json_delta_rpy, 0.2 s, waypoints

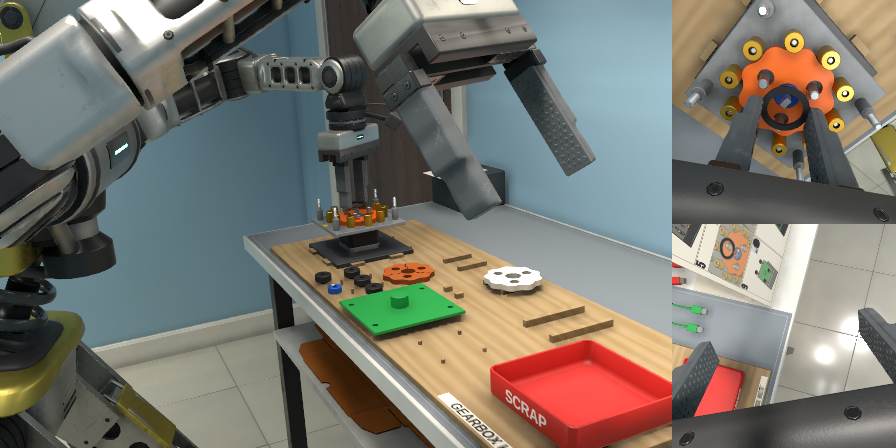R 470 -514 289, 37 -41 -83, -74 -67 0, 110. L 433 231 103, 0 0 -100, -69 -73 0, 34. Base. Camera 328 -906 378, 6 96 -27, 99 -9 -8

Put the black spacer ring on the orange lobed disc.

{"right": {"position": {"x": 0.0, "y": 0.0, "z": -0.1}, "rotation": {"roll": 0.1, "pitch": 0.1, "yaw": 0.1}}, "left": {"position": {"x": -0.1, "y": -0.9, "z": -4.0}, "rotation": {"roll": -0.3, "pitch": -0.2, "yaw": 0.0}, "grip": 0.30}}
